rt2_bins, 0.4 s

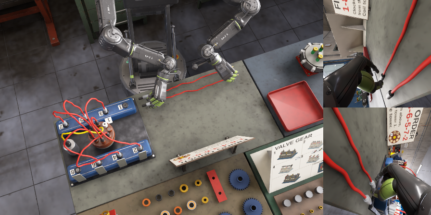R 571 -63 22, 15 -70 -69, 98 21 0, 15, tips 15 25 125, 15 67 125, 6 43 74, -10 40 66, -21 39 59. L 470 378 26, -17 68 -71, -97 -23 1, 13, tips 15 -27 124, 15 -67 125, 6 -43 74, -10 -41 66, -21 -39 60. Base. Camera 1216 -87 1458, -39 5 -92, 12 99 0

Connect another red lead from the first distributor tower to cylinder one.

0 127 128 118 128 128 128 216 128 128 128 128 128 128 128 128 128 128 128 128 128 128 128 127 128 117 128 128 128 221 128 128 128 128 128 128 128 128 128 128 128 128 128 128 128 128 128 128
